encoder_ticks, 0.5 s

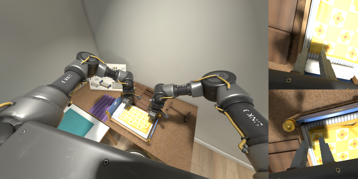R joints 83 1 -121 92 -59 -9 106, 444 -42 138, 0 0 -100, -96 27 0, 26. L joints 83 18 -119 90 -58 -8 -123, 501 162 138, 1 0 -100, -96 27 -1, 26. Torso joints 905. Base. Camera 125 20 816, 62 16 -77, 26 -97 0
2988,2062,670,3097,1380,1950,3258,26,2987,2250,692,3076,1384,1960,645,26,905,0,0,2048

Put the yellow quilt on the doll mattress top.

3098,2081,725,3201,1321,2020,3333,26,3088,2277,737,3179,1305,2015,713,26,905,0,0,2048
